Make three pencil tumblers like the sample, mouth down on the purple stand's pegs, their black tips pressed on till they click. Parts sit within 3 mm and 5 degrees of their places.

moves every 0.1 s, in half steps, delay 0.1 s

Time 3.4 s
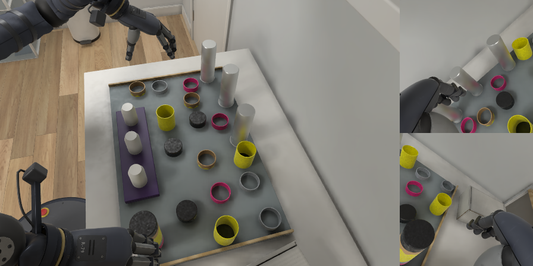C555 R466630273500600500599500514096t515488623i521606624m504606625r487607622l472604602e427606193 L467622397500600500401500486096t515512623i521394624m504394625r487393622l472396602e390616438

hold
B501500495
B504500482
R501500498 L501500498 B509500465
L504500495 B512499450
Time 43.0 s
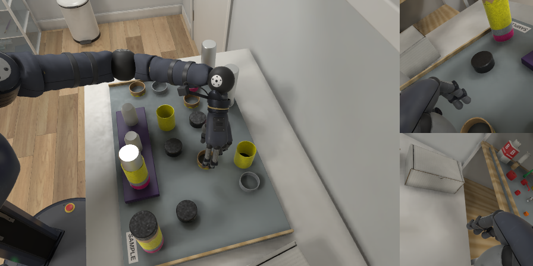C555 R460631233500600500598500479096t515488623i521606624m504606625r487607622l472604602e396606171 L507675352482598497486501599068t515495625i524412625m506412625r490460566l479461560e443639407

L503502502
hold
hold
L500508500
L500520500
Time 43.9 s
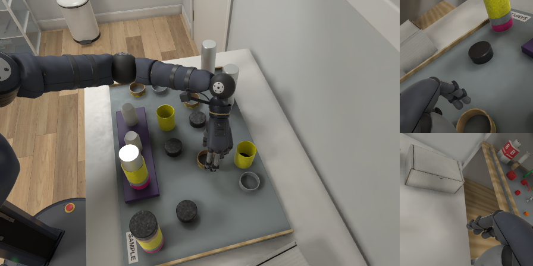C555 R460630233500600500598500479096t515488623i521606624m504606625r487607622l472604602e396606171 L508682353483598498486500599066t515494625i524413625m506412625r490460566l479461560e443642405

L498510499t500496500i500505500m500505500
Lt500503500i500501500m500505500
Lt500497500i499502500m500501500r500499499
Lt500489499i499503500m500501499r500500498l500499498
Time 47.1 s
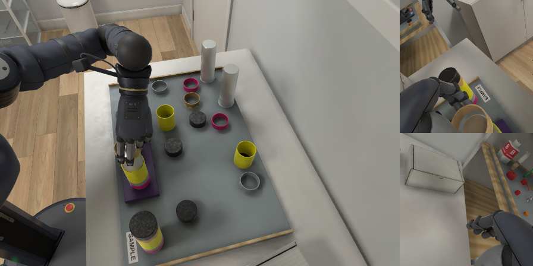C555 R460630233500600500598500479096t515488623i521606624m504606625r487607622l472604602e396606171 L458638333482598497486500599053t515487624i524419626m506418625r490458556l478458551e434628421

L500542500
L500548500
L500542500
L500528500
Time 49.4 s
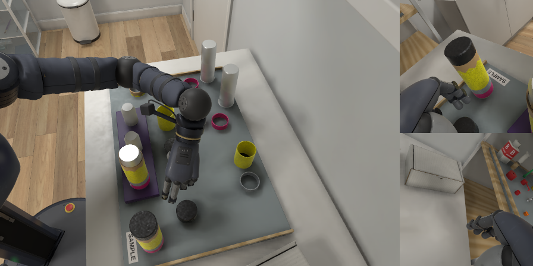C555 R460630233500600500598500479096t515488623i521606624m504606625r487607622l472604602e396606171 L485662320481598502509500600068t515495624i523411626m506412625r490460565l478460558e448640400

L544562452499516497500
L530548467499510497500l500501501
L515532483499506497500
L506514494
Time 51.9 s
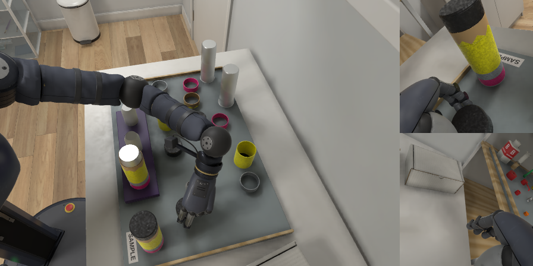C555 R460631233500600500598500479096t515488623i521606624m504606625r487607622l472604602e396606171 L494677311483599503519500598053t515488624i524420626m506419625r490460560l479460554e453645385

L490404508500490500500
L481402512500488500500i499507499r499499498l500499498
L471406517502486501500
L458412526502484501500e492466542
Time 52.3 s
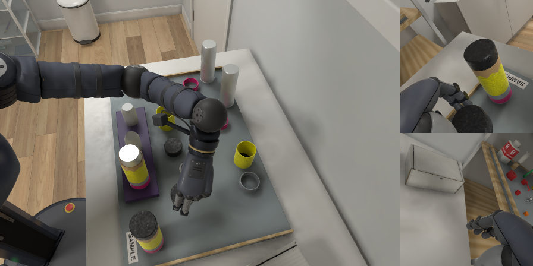C555 R460631233500600500598500479096t515488623i521606624m504606625r487607622l472604602e396606171 L490655313483599502510500600053t515488624i524420626m506419625r490458557l478458552e455639388

L449418532499484502500r500498499e485468550
L439428537499486502500
L432438540500486500500
L427450546500486500500
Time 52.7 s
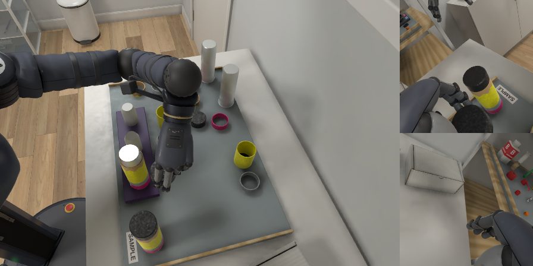C555 R460630233500600500598500479096t515488623i521606624m504606625r487607622l472604602e396606171 L478638320483599500498500600053t515488624i524420625m506419625r490457556l478458551e452632399

L423464548499486502500
L424488547501488503500
L432508540501492503500
L458520526499494502500
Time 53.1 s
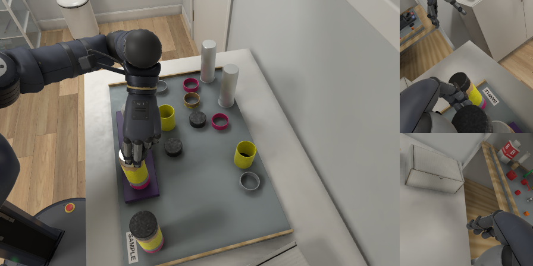C555 R460630233500600500598500479096t515488623i521606624m504606625r487607622l472604602e396606171 L462632330484599498488500599053t515488624i524420625m506419625r490457556l478458551e442628413

L482524510
L496516502
L500506500502500501500
hold
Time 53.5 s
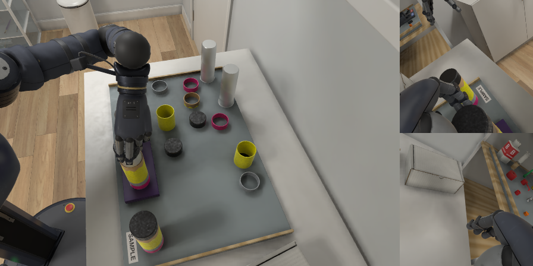C555 R460630233500600500598500479096t515488623i521606624m504606625r487607622l472604602e396606171 L458636333483599497486500599053t515488624i524420625m506419625r490457556l478458551e435628420

L500498500
L500500500
L500508500499500497500
L500514500500500496500
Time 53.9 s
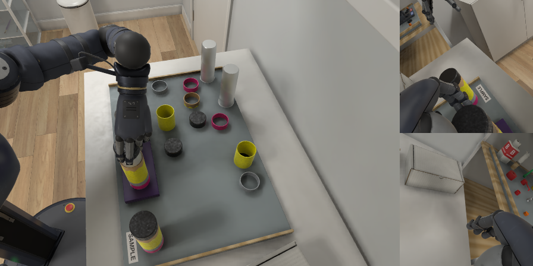C555 R460630233500600500598500479096t515488623i521606624m504606625r487607622l472604602e396606171 L458636333483599498486500599053t515488624i524420625m506419625r490457556l478458551e435628419

L500520500499500497500
L500526500
L500526500
L500522500
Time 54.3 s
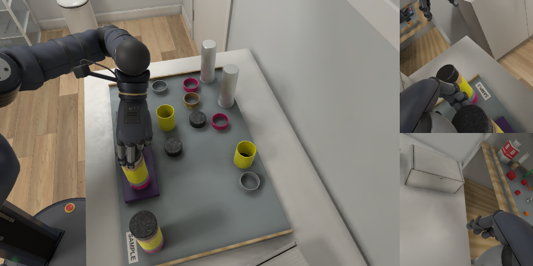C555 R460630233500600500598500479096t515488623i521606624m504606625r487607622l472604602e396606171 L458641333485599497486500599053t515488624i524420625m506419625r490457556l478458551e432629421

L500512500
hold
hold
L500502500t501481497i499510499m500508498r500501501
L500506500t503464491i498518497m500517496r500501502l501501501
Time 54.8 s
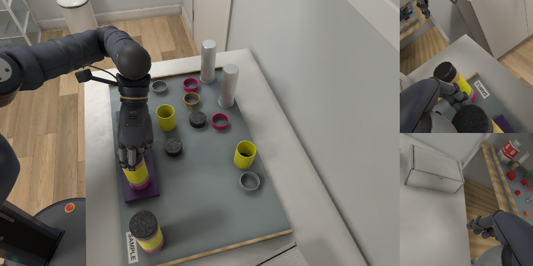C555 R460630233500600500598500479096t515488623i521606624m504606625r487607622l472604602e396606171 L458644333485599497486500599053t515488624i524420625m506419625r490457556l478458551e431630422

L498510499t505448480i498527493m499525491
L498516499t505447479i497528493m499526491r500499500
L500522500t505446478i497530492m500527491l500499499
L500524500r500500499
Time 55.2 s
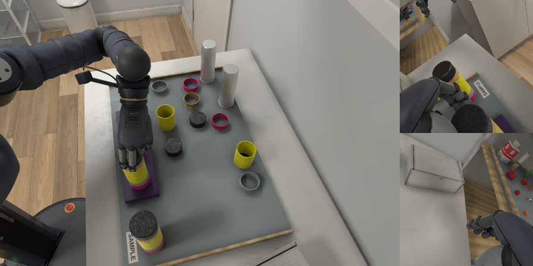C555 R460630233500600500598500479096t515488623i521606624m504606625r487607622l472604602e396606171 L458645333485599497486501599050t515486624i524421625m505420624r490457557l479459552e431630422

L500524500
L500524500
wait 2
L500516500t502470493i498515498m499514497
L500510500t500501500i500501500m500501500
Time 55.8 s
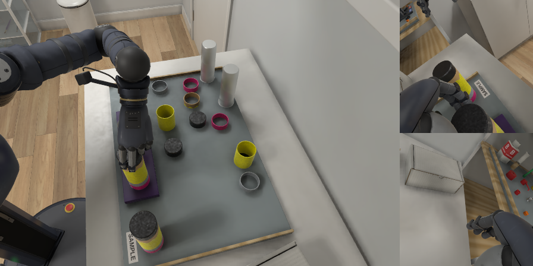C555 R459630233500600500598500479096t515488623i521606624m504606625r487607622l472604602e396606171 L458645333486599497485501599050t515486624i525421625m507420624r490457556l478458551e430630422

L501506503t500501500i500499500m500499500
L501502503t500502500i500497500m500497500
L499496502t500502500i500496500m500497500
Lt500508499i499493500m500492500r500501502l500501501
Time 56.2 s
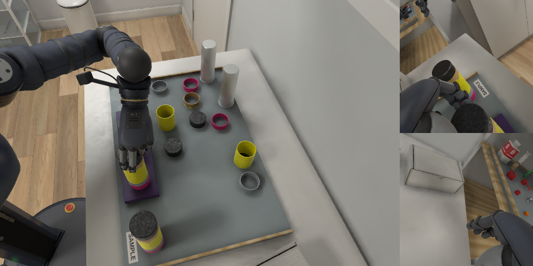C555 R460631233500600500598500479096t515488623i521606624m504606625r487607622l472604602e396606171 L458645333485599497486500599057t516490624i525418625m506418625r490457556l478458551e431630422

L500496500t500508500i499491500m500490501r500501504l501503503
L500494500t500504500i499495500m500493501r500501503l500502505
L500484500500498500500i499500500m500499500r500501506l500501503
L504470505500496500500t500498500m500503500l500500502
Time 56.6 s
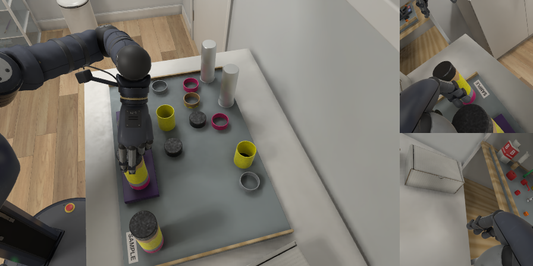C555 R460630233500600500598500479096t515488623i521606624m504606625r487607622l472604602e396606171 L458644333485599497486500599072t515497624i524410625m506408625r490459560l478461555e431630422

L521456527500490500500r500501505l501500502
L541452551500482500500m500502500r500500502
L557460571500476500500r500500501l500500502
L564474582500474500500r500500501l500500502
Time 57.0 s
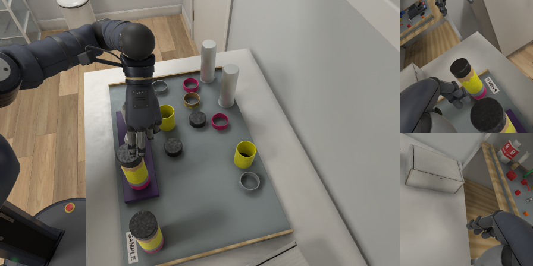C555 R460630233500600500598500479096t515488623i521606624m504606625r487607622l472604602e396606171 L464634340485599496476501597069t515495624i524412625m506411625r490460565l479461557e430626424

L568488584500472500500
L569494586500470500500l500500502
L569498586502468501500e471474520
L569502586502466501500e480478513
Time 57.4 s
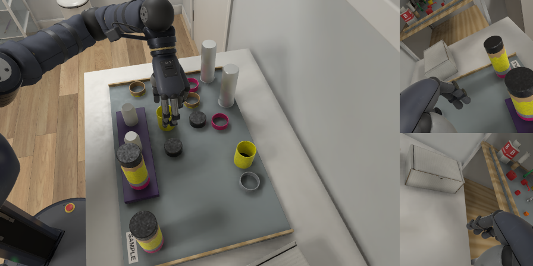C555 R460630233500600500598500479096t515488623i521606624m504606625r487607622l472604602e396606171 L480632359486599492455501589068t515495624i524412625m506411625r490460566l479461559e423620429

L568504587500466500500
L568508587500466500500
L569510586500466500500
L569512583500466500500
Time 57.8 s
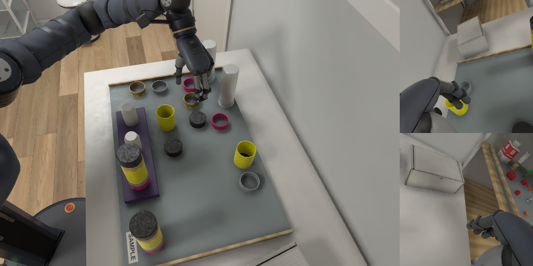C555 R460630233500600500598500479096t515488623i521606624m504606625r487607622l472604602e396606171 L495633379488599488433500574068t515495624i524412625m506411625r490460566l478461560e420617431

L569514583503468499500
L568514584503468499500
L569516583500470500500
L569518583500472500500
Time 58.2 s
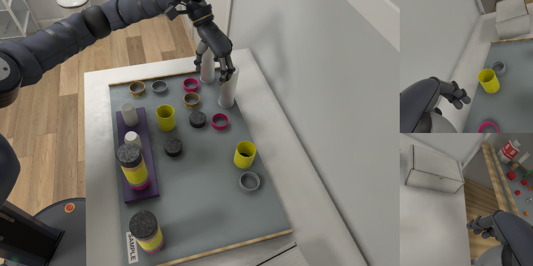C555 R460630233500600500598500479096t515488623i521606624m504606625r487607622l472604602e396606171 L510636398490598485417500555068t515495624i524412625m506411625r490460566l478461560e423619429

L566520579501474498500
L560520570501478498500
L542516550503486499500
L525512528503492499500
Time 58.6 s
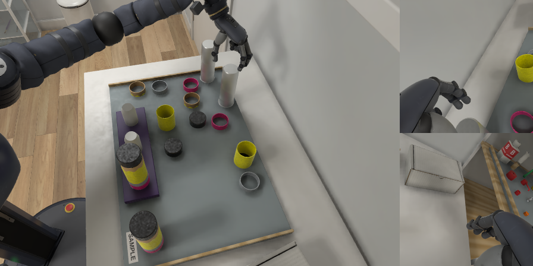C555 R460630233500600500598500479096t515488623i521606624m504606625r487607622l472604602e396606171 L524640414493598483408500539068t515495624i524412625m506411625r490460566l478461560e432620423

L513506510
hold
hold
hold
